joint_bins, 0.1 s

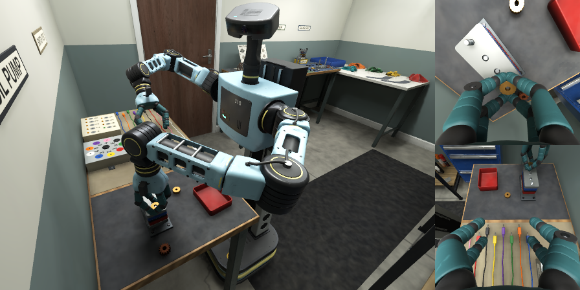R joints 128 67 -117 121 135 -59 42, 412 -116 175, -1 66 -75, 100 1 0, 71, tips 19 -44 130, 19 43 131, -19 43 131, -19 -44 131. L joints 91 43 -83 97 -89 96 -165, 508 177 84, 0 0 -100, -78 62 0, 0, tips 20 3 131, 19 -7 131, -19 -2 130, -19 4 130. Torso joints 641. Base. Camera 570 584 546, -45 -71 -54, -86 51 5

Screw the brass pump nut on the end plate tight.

128 128 128 128 128 128 128 161 128 128 128 128 128 128 128 128 128 128 128 128 128 128 128 128 128 128 128 0 128 128 128 128 128 128 128 128 128 128 128 128 128 128 128 128
